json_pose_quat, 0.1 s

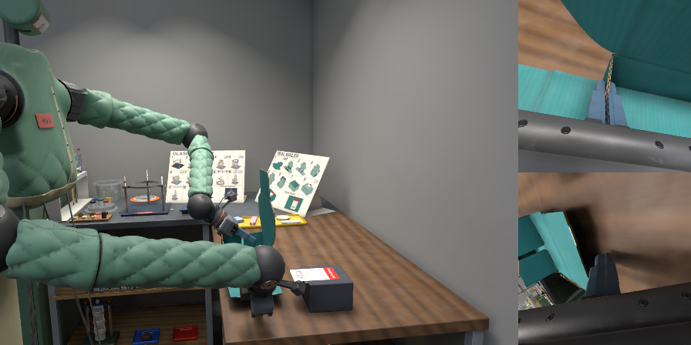R 764 -288 22, -10 67 -74, 11 -73 -67, 0. L 738 133 55, 82 7 -57, 15 -99 9, 2. Base. Camera 790 -1261 503, -2 99 -15, 100 1 -2
{"right": {"position": [0.764, -0.288, 0.022], "rotation": [0.361, -0.930, -0.068, 0.025], "gripper": 0.000}, "left": {"position": [0.738, 0.133, 0.055], "rotation": [0.004, 0.883, 0.085, 0.462], "gripper": 0.002}, "base": [0.000, 0.000, 0.000]}

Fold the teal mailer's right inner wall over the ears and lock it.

{"right": {"position": [0.761, -0.267, 0.029]}, "left": {"position": [0.739, 0.135, 0.052], "rotation": [0.003, 0.879, 0.086, 0.469], "gripper": 0.000}}
